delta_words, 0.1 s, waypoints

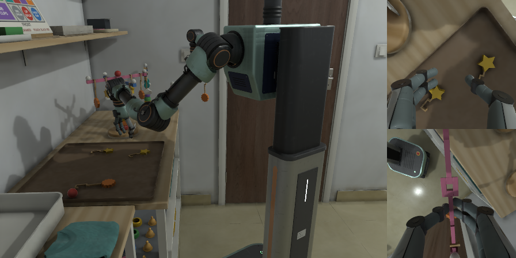R 6 291 1677, -1 100 0, -80 -1 60, 2, tips 0 -10 145, 12 9 146, -12 9 146. L -329 480 1345, 6 99 15, 73 6 -68, 51, tips 0 34 145, 12 -34 147, -12 -34 147. Base. Camera 1390, -1 33 94, 100 2 0

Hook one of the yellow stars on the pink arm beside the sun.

R right 0 close 2t500523488i500479489m500480490 L left 33 down 4 near 9 tipnear 3 cw 5 tipleft 3 close 1t500500500i500500501m500500501 B500500500
